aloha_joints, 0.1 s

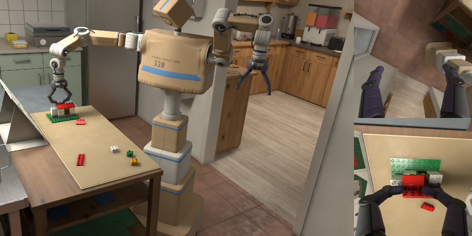R joints 100 69 -118 75 -73 8 -49, 344 -565 97, -1 0 -100, -83 56 1, 35, tips 0 -27 130, 0 25 131. L joints 137 -2 93 94 84 46 -94, 300 501 382, 0 0 -100, 0 -100 0, 126, tips 0 75 146, 0 -74 147. Torso joints 597. Base. Camera 1838 671 831, -87 -30 -38, -36 93 9
[2.384, -0.031, 1.626, 1.645, 1.471, 0.802, -1.633, 1.00, 0.000, 0.075, 0.146, 0.000, -0.074, 0.147, 1.739, 1.199, -2.053, 1.313, -1.272, 0.144, -0.854, 0.28, 0.000, -0.027, 0.130, 0.000, 0.025, 0.131, 0.597, 0.000, 0.000, 0.000]

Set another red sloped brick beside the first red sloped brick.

[2.385, -0.031, 1.625, 1.646, 1.471, 0.802, -1.635, 1.00, 0.000, 0.075, 0.146, 0.000, -0.074, 0.147, 1.756, 1.191, -2.059, 1.240, -1.294, 0.168, -0.917, 0.35, 0.000, -0.032, 0.130, 0.000, 0.031, 0.130, 0.598, 0.000, 0.000, 0.000]
